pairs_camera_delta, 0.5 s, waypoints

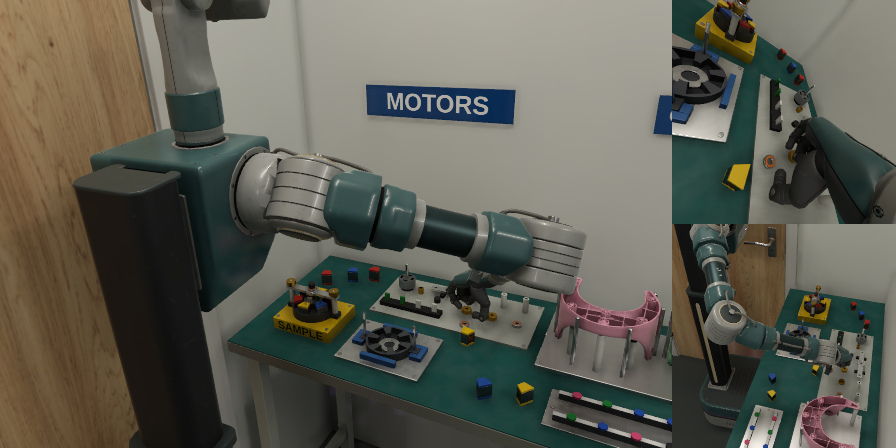R 295 203 1251, 5 90 44, -58 -33 75, 19, tips 17 23 106, 17 71 107, 6 43 74, -10 40 66, -22 39 60. Base. Camera 737, -7 -91 -41

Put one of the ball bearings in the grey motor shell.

position x=-9 y=+5 z=-3 rotation rx=-1.3 ry=-13.1 rz=-5.6 grip=+1 thumb thumb_x=+0 thumb_y=-1 thumb_z=+0 index index_x=+0 index_y=+0 index_z=+0 middle middle_x=+0 middle_y=+0 middle_z=+0 little little_x=+1 little_y=+0 little_z=+0 | base forward=+0 left=+0 turn_left=+0.0
